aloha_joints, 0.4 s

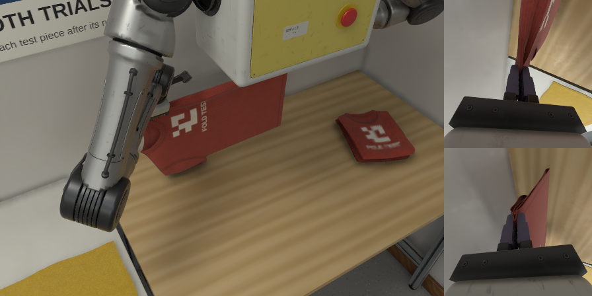R joints 14 57 -73 141 2 -82 -11, 262 -218 310, 45 1 -89, -89 -2 -45, 4. L joints -26 33 -26 142 -3 -83 -47, 247 216 308, 44 1 -90, -90 -2 -44, 4. Torso joints 666. Base. Camera -585 457 998, 63 -35 -70, -48 -88 0
[-0.446, 0.583, -0.462, 2.473, -0.053, -1.449, -0.820, 0.05, 0.247, 1.003, -1.274, 2.458, 0.031, -1.430, -0.184, 0.05, 0.666, 0.000, 0.000, 0.000]

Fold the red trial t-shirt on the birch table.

[-0.585, 0.596, -0.485, 2.421, -0.172, -1.288, -0.758, 0.00, 0.134, 1.001, -1.332, 2.411, -0.135, -1.372, -0.126, 0.00, 0.666, 0.000, 0.000, 0.000]
